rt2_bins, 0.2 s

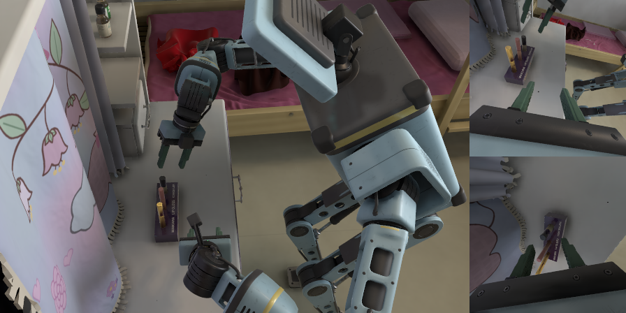R 527 -42 885, 36 22 -91, -89 -23 -40, 52. L 458 191 883, -5 -82 -57, -100 5 0, 52. Base. Camera 483 800 1805, -10 -67 -73, -99 13 2

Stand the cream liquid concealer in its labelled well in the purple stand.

0 114 123 135 145 96 134 131 128 128 128 128 128 128 135 128 128 128
